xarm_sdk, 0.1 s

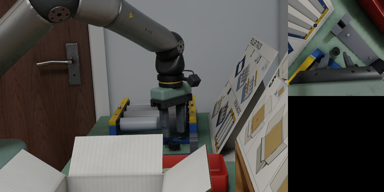R 547 155 55, 0 0 -100, -68 -73 0, 46. Camera 575 -984 400, -9 97 -21, 100 7 -6
arm.set_servo_cartesian([547.3, 154.9, 55.0, -179.9, 0.0, -42.8])
arm.set_gripper_position(359)

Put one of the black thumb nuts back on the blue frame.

arm.set_servo_cartesian([547.4, 154.9, 52.1, -179.9, 0.0, -45.1])
